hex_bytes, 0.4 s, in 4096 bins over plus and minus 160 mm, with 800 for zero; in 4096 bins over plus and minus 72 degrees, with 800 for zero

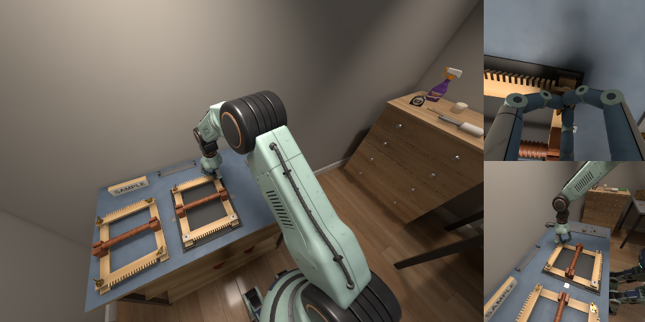R -133 660 504, 1 100 0, 100 -1 9, 8, tips 0 -9 132, 13 -1 131, -9 11 133. Base. Camera 710, 0 74 67, 100 0 0

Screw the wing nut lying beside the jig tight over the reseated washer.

806801800800800800BCE80070280E8CE8AB80874083C7FF800800800
